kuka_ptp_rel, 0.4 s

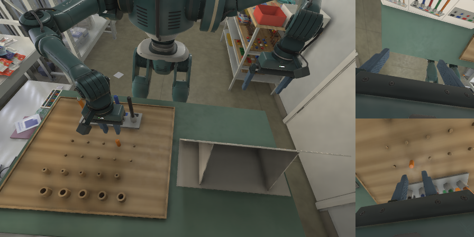R joints 87 23 -92 75 -92 87 -129, 542 -110 907, -1 -1 -100, 1 -100 1, 32. L joints -17 118 18 107 115 -82 24, 393 396 1043, 0 0 -100, 0 -100 0, 110. Torso joints 373. Base. Camera 842 98 1420, -60 3 -80, -7 99 9

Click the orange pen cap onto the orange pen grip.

R: PTP_REL {A1 -2.62, A2 -2.34, A3 -1.09, A4 -3.72, A5 -1.53, A6 -2.73, A7 -1.13}
